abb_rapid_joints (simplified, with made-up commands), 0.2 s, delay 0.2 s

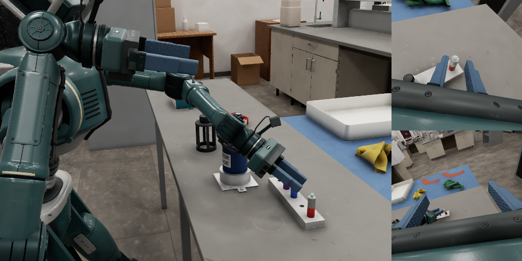R joints 15 66 55 140 -103 90 31, 347 -381 449, 98 4 -20, 3 -100 -3, 110. L joints 80 -2 -98 68 -149 42 67, 612 -172 105, 70 -46 -54, -55 -84 0, 31. Torso joints 406. Base. Camera 316 -991 553, 6 94 -34, 100 -8 -4
T_ROB_R: MoveAbsJ [14.6,65.8,54.8,140.4,-103.3,90.2,30.7], v10, fine, tool0;
T_ROB_R: g_MoveTo 110.0;
T_ROB_L: MoveAbsJ [79.9,-2.2,-97.8,68.2,-148.7,41.5,67.0], v10, fine, tool0;
T_ROB_L: g_MoveTo 31.1;
Set_torso [406.2];
Set_base [0.0,0.0,0.0];

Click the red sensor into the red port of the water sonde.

T_ROB_R: MoveAbsJ [14.6,65.7,54.8,140.4,-103.3,90.2,30.6], v10, fine, tool0;
T_ROB_L: MoveAbsJ [79.1,-2.8,-98.0,66.2,-149.2,40.4,66.7], v40, fine, tool0;
